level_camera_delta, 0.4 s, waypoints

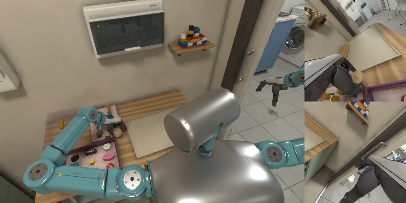R 556 571 662, 0 100 0, -19 0 98, 96, tips 15 -12 123, 21 106 124, 4 106 125. L -217 735 592, 0 100 1, -74 0 -67, 22, tips 15 -21 124, 15 -73 125, 6 -45 63. Base. Camera 826, -2 66 75, 100 3 0

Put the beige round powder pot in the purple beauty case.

R500500500500500500500 L368500431500492500485t501491498i501511498m500500500 B500500500
